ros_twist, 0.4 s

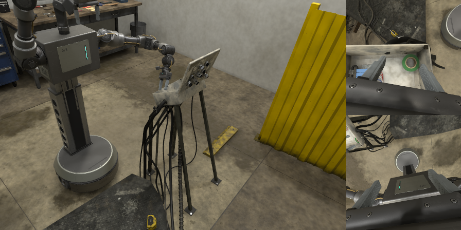R 315 11 1247, 0 0 -100, 0 -100 0, 110. L 503 437 723, 29 -54 -79, -84 25 -49, 78. Camera 1500 -733 1670, -48 63 -61, 76 65 8

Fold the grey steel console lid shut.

right_twist: {linear: {x: 0.000, y: 0.000, z: 0.000}, angular: {x: 0.00, y: 0.00, z: 0.00}}
right_gripper: {position: 0.110}
left_twist: {linear: {x: 0.082, y: 0.093, z: 0.196}, angular: {x: 0.32, y: -0.25, z: 0.44}}
left_gripper: {position: 0.089}
